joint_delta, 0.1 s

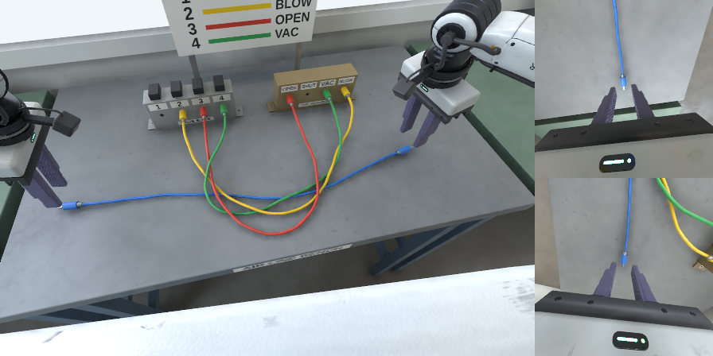R joints 70 57 -72 97 -114 98 -68, 492 -378 68, 7 -23 -97, 96 27 1, 36. L joints 97 60 -108 106 -99 89 -39, 433 367 67, -2 24 -97, -100 -8 0, 36. Torso joints 395. Base. Head -7 57. Camera 139 -8 500, 54 -6 -84, -12 -99 0

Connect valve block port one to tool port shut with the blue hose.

R474492487484483468497500 L473490481496470464498500 B500500500 E500499
